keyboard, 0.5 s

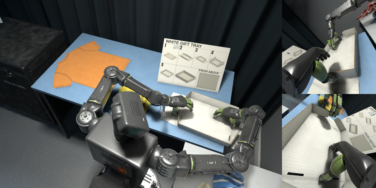R 513 1077 661, -2 100 3, -76 -3 64, 96, tips 15 -12 122, 21 106 124, 4 107 125, -12 107 122, -28 105 102. L 271 1025 701, 42 90 5, -90 43 -9, 71, tips 15 -3 124, 21 -89 126, 4 -89 125, -12 -90 122, -28 -92 108. Base. Camera 1892, 1 78 63, 100 -1 0

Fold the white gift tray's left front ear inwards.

R> x8 L> d47 s19 q2 x2
